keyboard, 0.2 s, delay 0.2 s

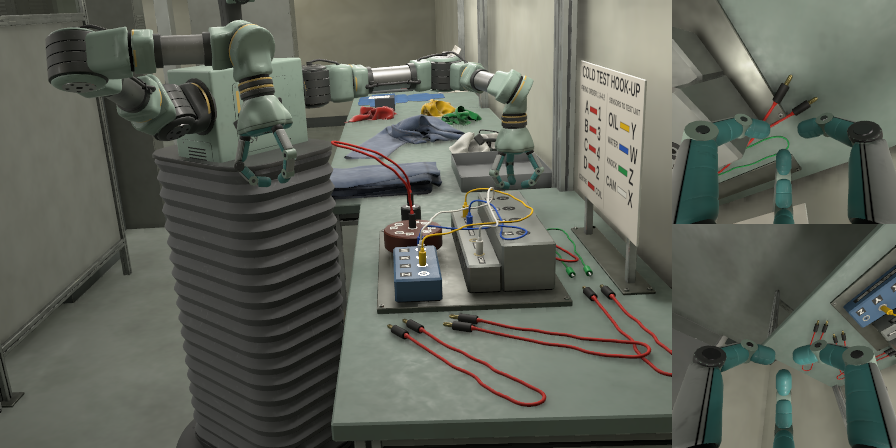R -120 284 1178, 15 97 -21, 99 -13 11, 22, tips 0 -19 133, 17 10 133, -17 9 133. L 404 457 1684, 0 100 0, 5 0 100, 34, tips 0 25 133, 21 -13 133, -21 -13 133. Base. Camera 561, -2 29 96, 100 8 0

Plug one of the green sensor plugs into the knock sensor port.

-
